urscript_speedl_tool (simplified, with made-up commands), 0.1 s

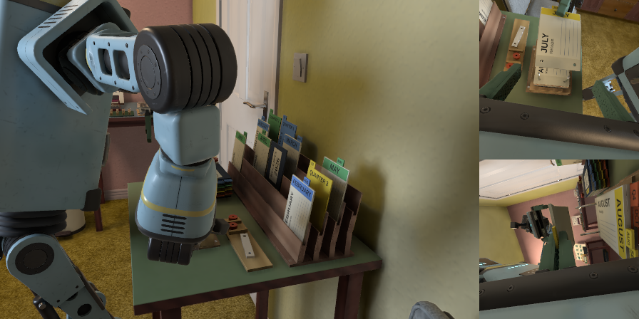R -117 307 741, -5 -7 100, -2 100 7, 3. L -173 245 935, 15 67 -73, -98 0 -20, 110. Base. Camera 470, 1 31 95, 100 -2 0

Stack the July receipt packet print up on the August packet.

right: speedl(in_tool([-0.004, 0.004, -0.002, 0.00, 0.00, 0.00]), a=5)
right: rq_move(255)
left: speedl(in_tool([0.000, 0.000, 0.000, 0.00, 0.00, 0.00]), a=5)
left: rq_move(0)
set_base([0.000, 0.000, 0.00])
